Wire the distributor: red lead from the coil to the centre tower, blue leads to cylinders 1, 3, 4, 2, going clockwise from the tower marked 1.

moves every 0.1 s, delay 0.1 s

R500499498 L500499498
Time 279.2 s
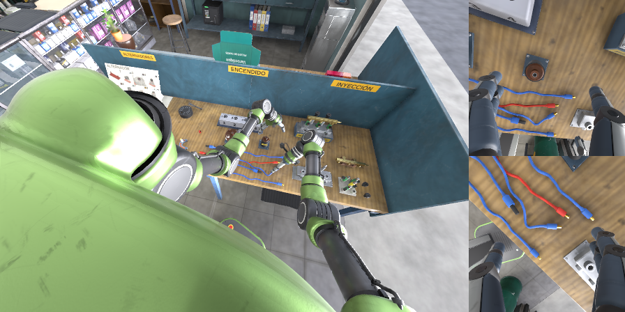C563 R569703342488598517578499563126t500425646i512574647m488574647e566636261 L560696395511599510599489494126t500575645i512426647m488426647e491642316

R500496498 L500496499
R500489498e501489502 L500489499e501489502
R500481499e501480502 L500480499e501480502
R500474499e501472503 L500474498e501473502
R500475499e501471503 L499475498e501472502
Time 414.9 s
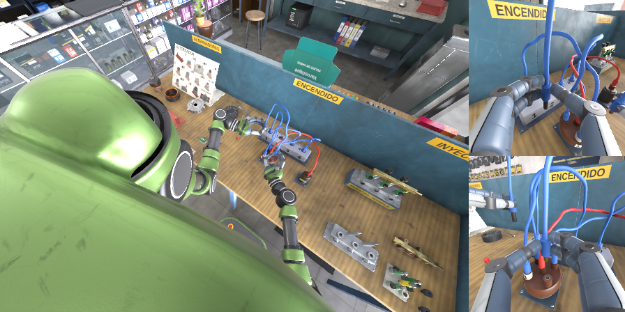C563 R556679344528502596596493472008t500485643i512509646m488510646e550658201 L542666381595521524524505403007t500512644i512489646m488488646e469654299

R500525498e500528500 L500525498e500528500
R500520499e500528499 L500520498e500528501
R500513498e500520499 L500513499e500520501
R500506499
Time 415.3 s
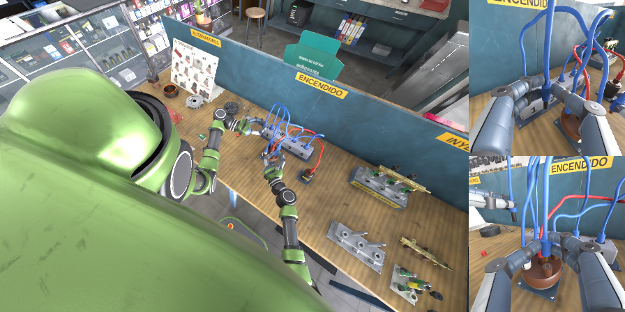C563 R556678344528502596596493472008t500485643i512509646m488510646e550658201 L542666380595521524524505403007t500512644i512489646m488488646e469654299

hold
hold
L501500498
R500499499 L508502499
R501498499 L517505501501500499500
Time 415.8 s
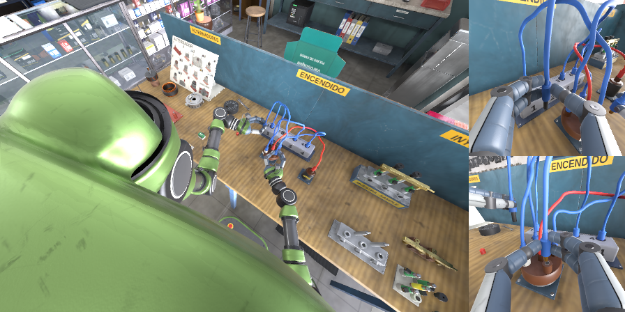C563 R556677344528502596596493472008t500485643i512509646m488510646e550658201 L542664381595521524524505403007t500512644i512489646m488488646e469654299

R501498499501500499500 L529509504
R501498499 L538512507501500498500
R501499500 L545514509
R501499501 L547516510
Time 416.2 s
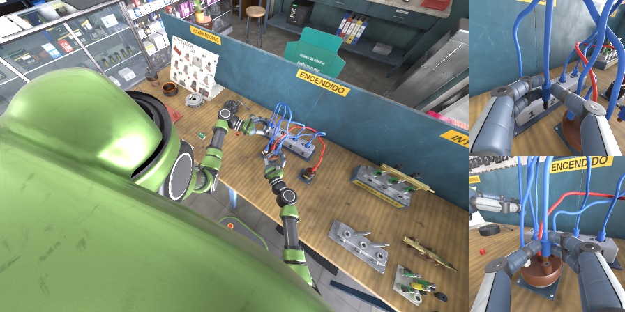C563 R556677344528502596596493472008t500485643i512509646m488510646e550658201 L549667382595520524524505403007t500512644i512489646m488488646e471653301

R502501503 L547517511
R502502504500499500500 L545517511
R502504505 L540517510501500501500
R502506506 L535518508
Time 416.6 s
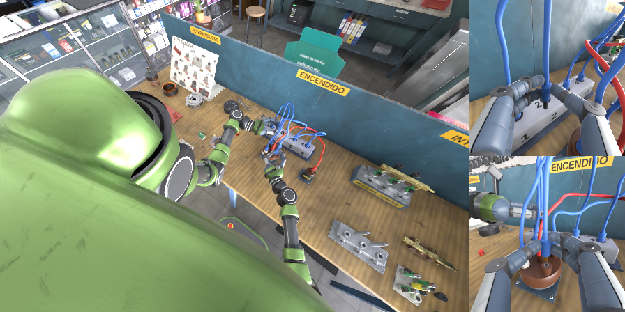C563 R557677345528501596596492472008t500485643i512509646m488510646e550658202 L564672385595519524524505403007t500512644i512489646m488488646e477650308

R502507507 L527516506
R502506507 L519513503500499501500
R501505504 L511508501
hold
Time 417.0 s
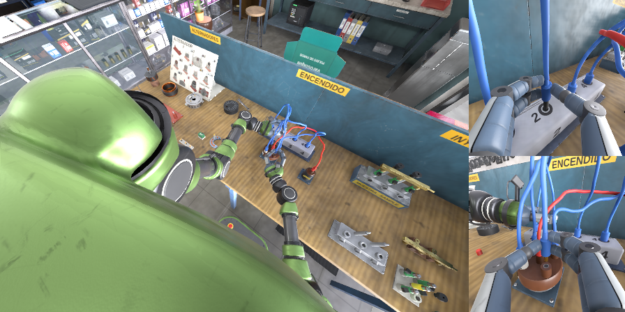C563 R557679347527501596596493473008t500485643i512509646m488510646e550658205 L574678388595519525524506403007t500512644i512489646m488487646e482646314

hold
hold
R500499499
hold
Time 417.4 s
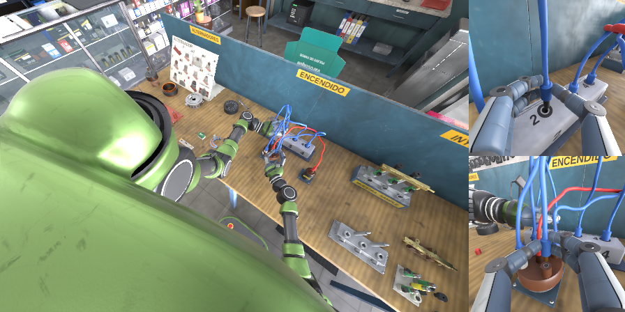C563 R557680348527501596596492473008t500485643i512509646m488510646e550658206 L575679388595520525524505403009t500513644i512488646m488486647e483645315

R500500499
R499502499499500500500
R499504498
R499506498
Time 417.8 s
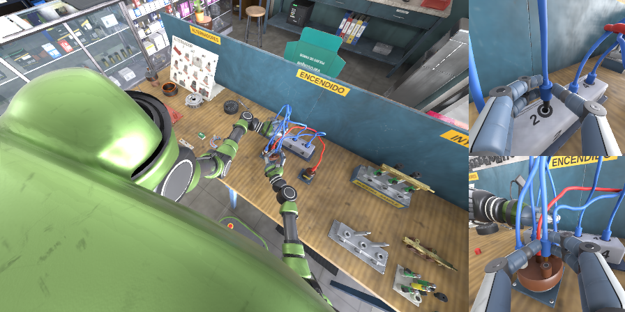C563 R557680348527502596596492473008t500485643i512509646m488510646e550658206 L575679388595520525524505403010t500513644i512487646m488485647e483645315

R500507498
R500507499
R500506499
R500507499
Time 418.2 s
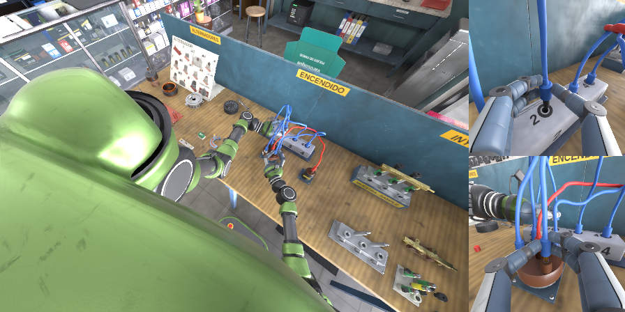C563 R557683348527502596596492473008t500485643i512509646m488510646e550658206 L575679388595520525524505403011t500514644i512487646m488484647e483645315

R500507499
R500508499
R500508499
R500509499
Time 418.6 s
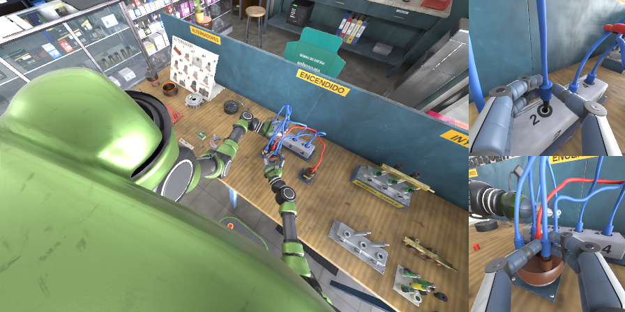C563 R557684348527502596596492473008t500485643i512509646m488510646e551658207 L575679388595520525524505403011t500514644i512487646m488484647e483645315

R500510498
R500511498
R500513498
R500514498
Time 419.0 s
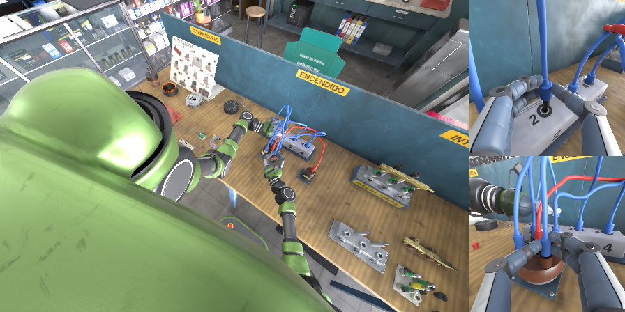C563 R557686348527501596596492473009t500485643i512510646m488510646e551657208 L575679388595520525524506403011t500514644i512487646m488484647e483645315

R500514499
R500515498
R500518498
R500500500499500500500
